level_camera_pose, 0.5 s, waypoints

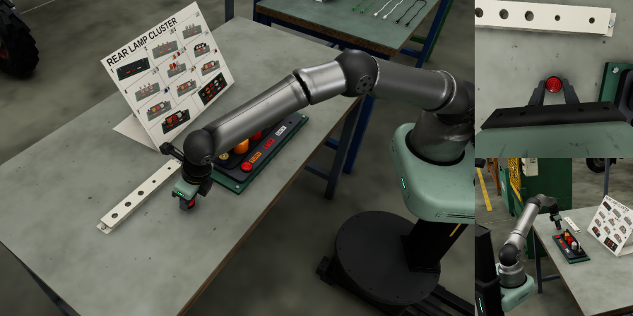R -122 787 597, -22 97 11, 45 0 89, 34. Base. Camera 810, 0 73 69, 100 -1 0
R469697399478597511545500589034 B500500500

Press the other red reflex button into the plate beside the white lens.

R470692399478597511545500589022
